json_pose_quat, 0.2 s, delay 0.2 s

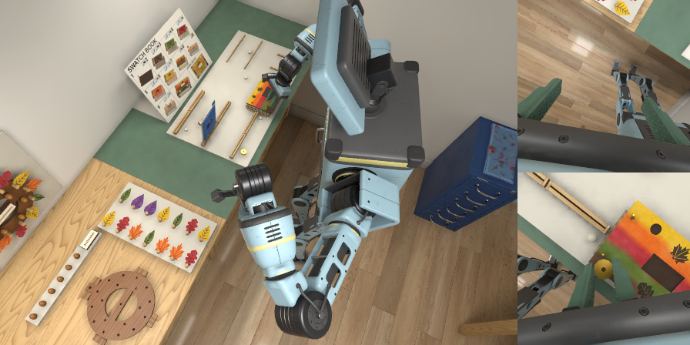R 294 -345 888, 28 19 -94, 57 -82 0, 23. L 283 320 1229, 0 0 -100, 0 -100 0, 110. Base. Camera 260 647 2120, 2 -46 -89, -98 -16 6
{"right": {"position": [0.294, -0.345, 0.888], "rotation": [0.051, -0.939, -0.295, -0.167], "gripper": 0.023}, "left": {"position": [0.283, 0.320, 1.229], "rotation": [0.001, 1.000, 0.000, -0.002], "gripper": 0.110}, "base": [0.000, 0.000, 0.000]}

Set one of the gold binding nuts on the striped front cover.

{"right": {"position": [0.298, -0.343, 0.887], "rotation": [0.052, -0.939, -0.296, -0.165], "gripper": 0.000}, "left": {"position": [0.282, 0.320, 1.228]}}
